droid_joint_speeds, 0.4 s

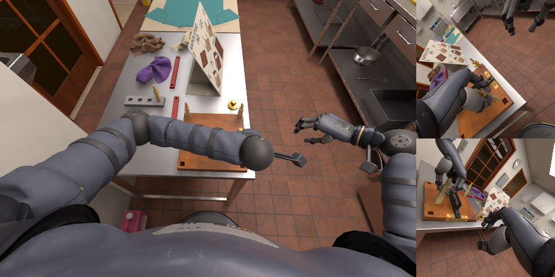R joints -7 36 18 110 88 -72 -55, 449 -299 172, 25 33 -91, 55 73 42, 34, tips 15 22 125, 24 71 126, 6 72 125, -10 40 66, -21 39 60. L joints 57 2 -90 112 22 -105 91, 376 -110 152, -1 1 -100, -99 13 1, 11, tips 15 -34 124, 23 -59 125, 6 -62 125, -10 -43 56, -22 -42 51. Torso joints 801. Base. Head 5 60. Camera 117 4 675, 50 4 -87, 9 -100 0

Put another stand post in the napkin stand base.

[0.00, 0.00, 0.01, -0.01, 0.01, 0.00, -0.01, 0.64, 0.000, 0.000, 0.000, 0.000, 0.000, 0.000, 0.000, 0.000, 0.000, 0.000, 0.000, 0.000, 0.000, 0.000, 0.000, -0.11, -0.01, -0.12, -0.15, -0.14, 0.15, 0.03, 1.00, 0.000, 0.000, 0.000, 0.000, 0.000, 0.000, 0.000, 0.000, 0.000, 0.000, 0.000, 0.000, 0.000, 0.000, 0.000, 0.000, 0.000, 0.000, 0.000, 0.00, 0.00]
